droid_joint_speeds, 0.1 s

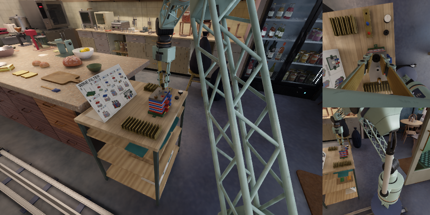R joints 5 37 81 0 62 -131, 888 -72 1028, 0 0 -100, -81 -58 0, 30. Torso joints 21. Base. Head -16 37. Camera 63 185 1465, 77 -23 -60, -28 -96 0

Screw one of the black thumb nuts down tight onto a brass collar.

[0.01, 0.00, 0.01, 0.04, -0.01, 0.36, 0.86, 0.000, 0.000, 0.000, 0.00, 0.00, 0.00]
